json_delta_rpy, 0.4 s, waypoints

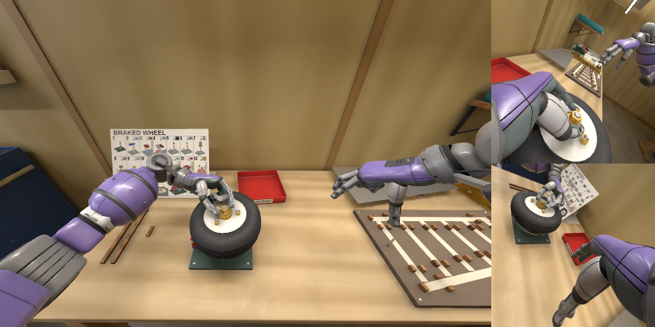R 416 -266 1070, 0 0 -100, 70 71 0, 96, tips 15 -12 123, 23 106 124, 6 106 125, -10 40 66. L 472 62 1000, -72 -53 -45, -59 81 0, 17, tips 15 -25 124, 15 -69 126, 7 -44 74, -10 -41 66. Base. Head 0 34. Camera 164 0 1359, 83 0 -56, 0 -100 0

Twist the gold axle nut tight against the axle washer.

{"right": {"position": {"x": -0.1, "y": 0.1, "z": 0.1}, "thumb": {"thumb_x": -0.3, "thumb_y": 0.2, "thumb_z": -0.1}, "index": {"index_x": -0.1, "index_y": 0.2, "index_z": 0.4}, "middle": {"middle_x": 0.5, "middle_y": 0.5, "middle_z": -0.2}, "ring": {"ring_x": 0.0, "ring_y": 0.0, "ring_z": -0.1}}, "left": {"position": {"x": -1.4, "y": 0.3, "z": -0.7}, "rotation": {"roll": 0.3, "pitch": -0.3, "yaw": 19.6}, "thumb": {"thumb_x": 0.5, "thumb_y": 0.7, "thumb_z": 0.0}, "index": {"index_x": -0.5, "index_y": 0.0, "index_z": -0.2}, "middle": {"middle_x": 0.0, "middle_y": -0.1, "middle_z": 0.2}, "ring": {"ring_x": 0.3, "ring_y": -0.3, "ring_z": -0.1}}, "base": {"forward": 0.1, "left": -0.1, "turn_left": 0.0}}
